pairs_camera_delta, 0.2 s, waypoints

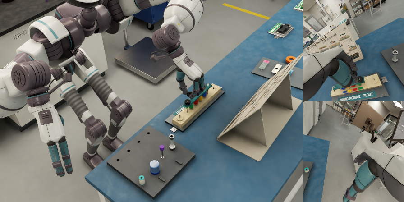R -271 155 1065, 8 72 69, 30 64 -71, 119, tips 21 -14 152, 30 130 154, 6 130 155. L 157 -37 1436, 6 74 67, -86 -30 41, 14, tips 22 -40 153, 34 -74 155, 9 -75 154. Base. Camera 1116, -7 -73 -68

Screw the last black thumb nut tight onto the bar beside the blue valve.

R: position x=+0 y=+0 z=+0 thumb thumb_x=+0 thumb_y=+0 thumb_z=+0 | L: position x=+32 y=-28 z=+28 rotation rx=+0.2 ry=-8.8 rz=-8.2 grip=-14 thumb thumb_x=+1 thumb_y=-12 thumb_z=-4 index index_x=-1 index_y=+7 index_z=-3 middle middle_x=+0 middle_y=+5 middle_z=-2 | base forward=+0 left=+0 turn_left=+0.0
